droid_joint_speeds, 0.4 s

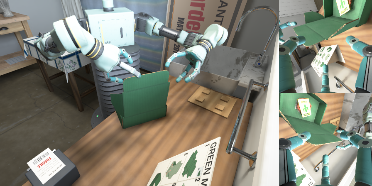R joints 92 21 -62 52 -104 119 94, 600 -65 1069, -16 69 -70, 14 72 68, 79, tips 0 -48 146, 41 24 147, -41 24 147. L joints 72 39 -45 77 -100 94 126, 611 150 1019, 17 -81 -56, -43 45 -78, 105, tips 0 61 147, 52 -30 147, -52 -30 147. Torso joints 281. Base. Camera 1099 -219 1362, -74 29 -60, 37 93 0

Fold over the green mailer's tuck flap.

[-0.32, 0.09, 0.20, 0.68, -0.10, -0.51, 0.50, 0.51, 0.000, 0.016, -0.001, -0.017, -0.010, -0.003, 0.017, -0.010, -0.003, 0.00, 0.00, 0.00, 0.00, 0.00, 0.00, 0.00, 0.26, 0.000, 0.000, 0.000, 0.000, 0.000, 0.000, 0.000, 0.000, 0.000, 0.000, 0.000, 0.000, 0.000]
